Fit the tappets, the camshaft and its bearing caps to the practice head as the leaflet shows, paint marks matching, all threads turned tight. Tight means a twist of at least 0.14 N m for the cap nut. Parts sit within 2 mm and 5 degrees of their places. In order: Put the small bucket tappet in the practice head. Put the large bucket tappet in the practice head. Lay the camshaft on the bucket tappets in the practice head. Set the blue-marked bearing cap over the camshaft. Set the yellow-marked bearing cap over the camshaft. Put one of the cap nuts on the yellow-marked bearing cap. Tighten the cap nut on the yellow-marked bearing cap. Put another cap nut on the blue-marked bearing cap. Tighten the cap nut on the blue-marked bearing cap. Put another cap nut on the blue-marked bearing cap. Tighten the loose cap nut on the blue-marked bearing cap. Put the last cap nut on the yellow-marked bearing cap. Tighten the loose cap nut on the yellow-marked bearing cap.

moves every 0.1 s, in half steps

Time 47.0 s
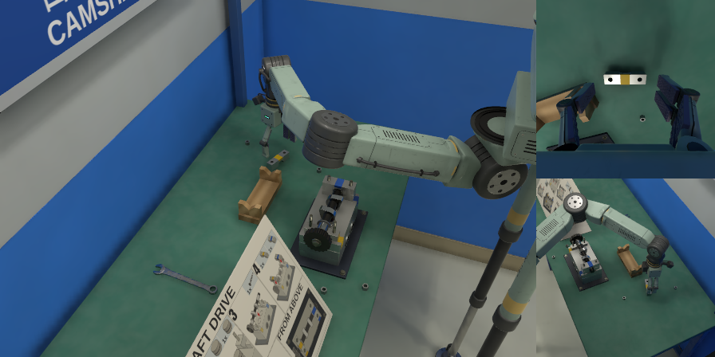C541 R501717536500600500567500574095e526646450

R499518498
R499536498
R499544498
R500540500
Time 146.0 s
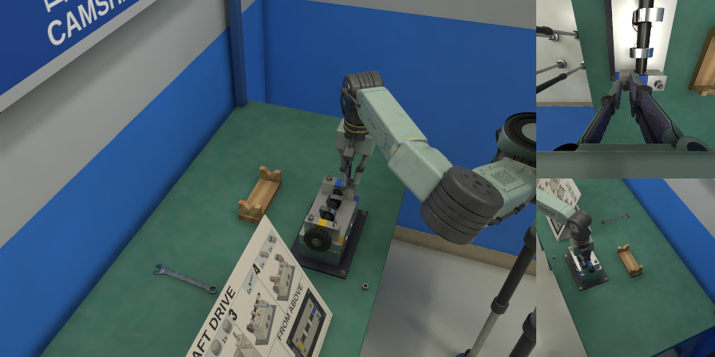C541 R545695476500600500407500537012e570634389

R500500500500548500500e487530494
R500500500500596500500
R500500500500616500500
R500500500500616500500
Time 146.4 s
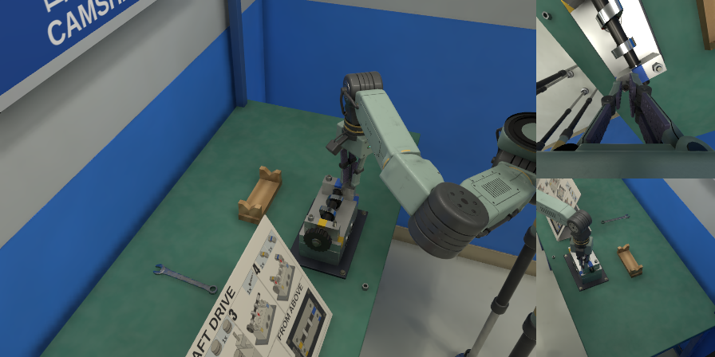C541 R545696476500600500449500586011e567641388

R499500498500616500500
R500500500500616500500
R498500501500616500500e493518500
R498500501500616500500e499504498
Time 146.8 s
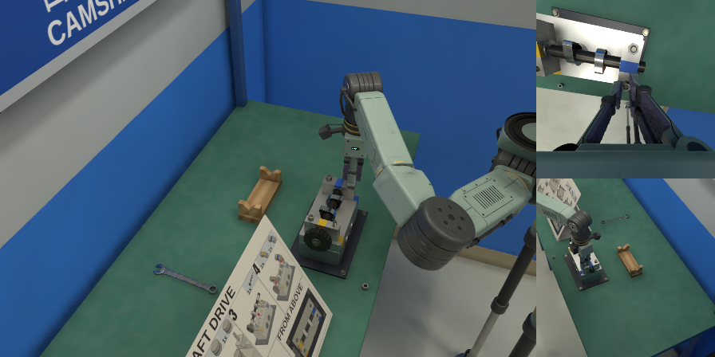C541 R545696476500600500531500595011e563649389

R498500501500616500500e502496499
R498500501500618500500e500500500
R498500501500616500500e502496499
R498500501500614500500
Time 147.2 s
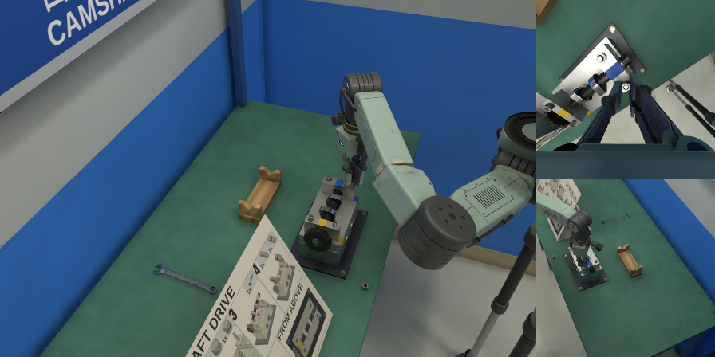C541 R545696476500600500592500540011e564649389

R498500501500614500500e500500500
R498500501500616500500e498502501
R500500500500618500500e503492501
R500500500500614500500e500500500
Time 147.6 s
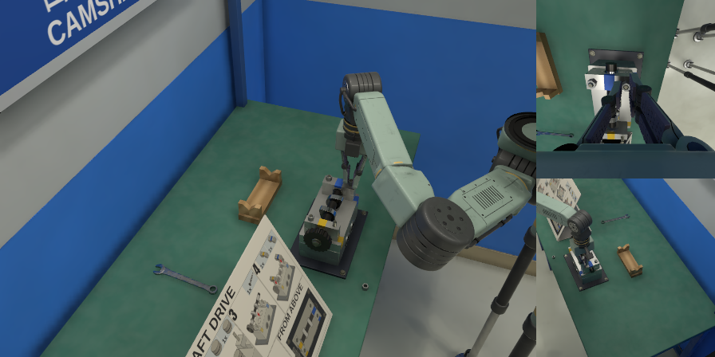C541 R545696476500600500591500458011e563650389

R500500500500618500500e503492501
R500500500500618500500e498502501
R500500500500616500500e502496499
R500500500500616500500e497506502
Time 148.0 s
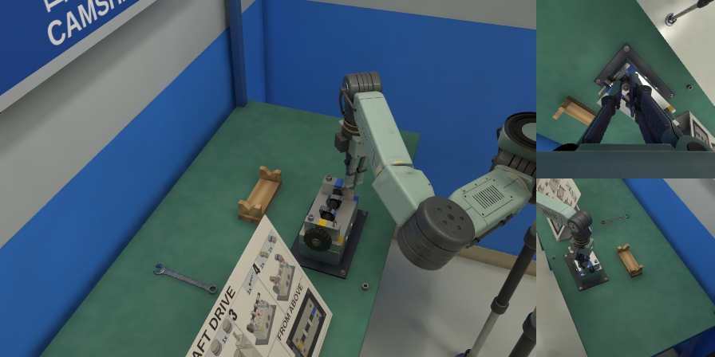C541 R545696476500600500527500404011e563649389

R500500500501614502500e501498502
R500500500501616502500e500504500
R500500500500616500500e503492501
R500500500498612501500e500498500
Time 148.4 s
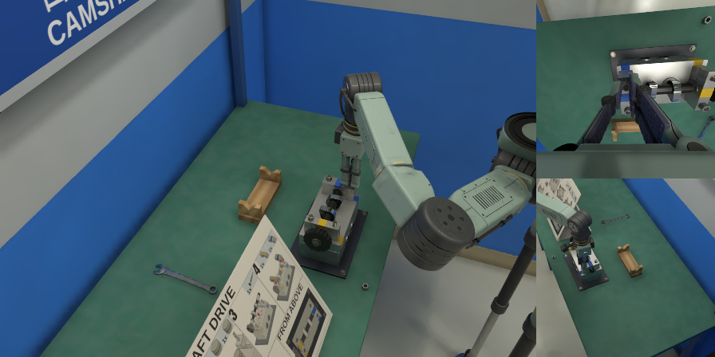C541 R545696476500600500446500416011e563649389

R500500500498596501500
R500500500500570500510
R500500500500538500508
hold
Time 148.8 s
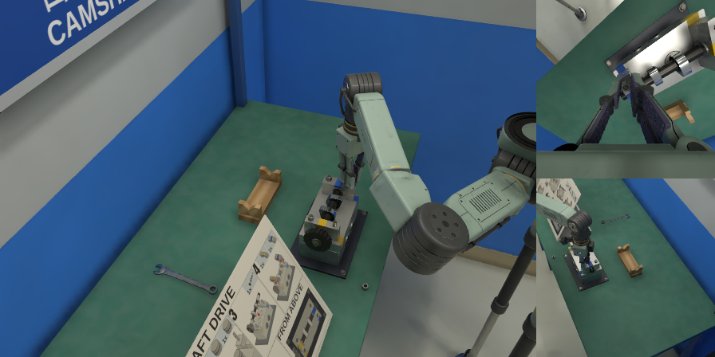C541 R545696476500600500416500446019e562653389

hold
hold
hold
R500500500500454500500
R499500498500406500500
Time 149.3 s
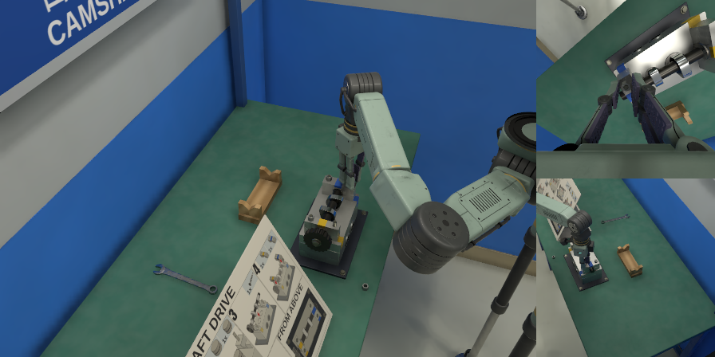C541 R545696476500600500423500436019e562651389

R499500498500386500500e522450493
R500500500502382499500
R500498500502386499500
R500498500500384500500
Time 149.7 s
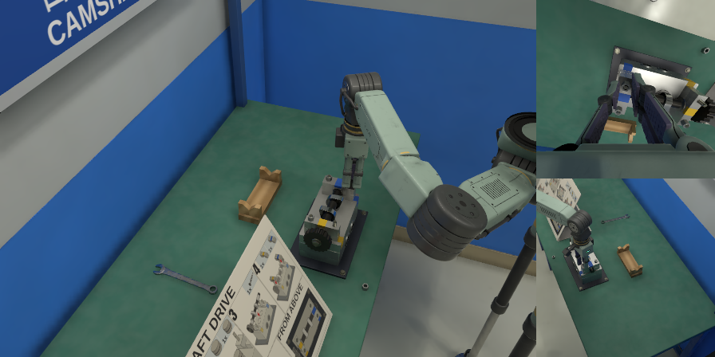C541 R545696476500600500497500400019e567641388

R500500500500386500500e510478501
R500500500500384500500e503494501
R500500500500384500500e499504496
R500500500500384500500e497506499
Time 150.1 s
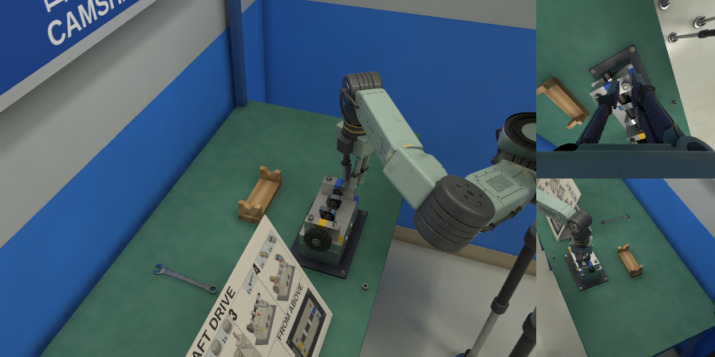C541 R545696476500600500573500432019e568638389

R500500500501386502500e502500499
R500500500501384502500e499506498
R500500500500382500500e503494498
R500500500502386499500e500502500
